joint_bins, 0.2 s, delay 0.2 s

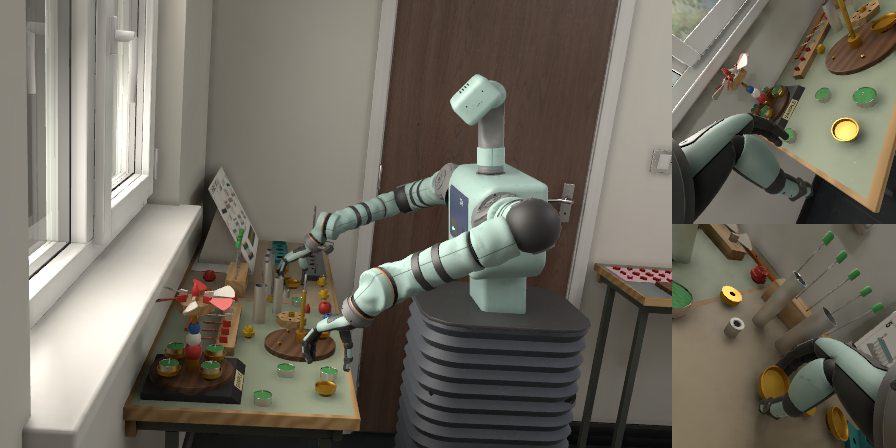R joints 23 71 -35 106 55 -56 60, 486 -369 21, 0 -1 -100, 100 2 0, 41, tips 13 9 105, 20 63 106, 5 63 106. L joints 56 104 -78 120 85 -24 20, 420 381 113, 0 0 -100, -91 42 0, 61, tips 12 -2 105, 20 -76 105, 5 -76 105. Torso joints 240. Base. Camera 532 1634 689, -8 -97 -23, -99 6 9

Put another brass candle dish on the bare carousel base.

127 135 131 138 133 122 134 76 129 136 126 127 125 127 128 125 127 128 128 128 128 128 128 128 192 128 128 128 128 128 128 128 128 128 128 128 128 128
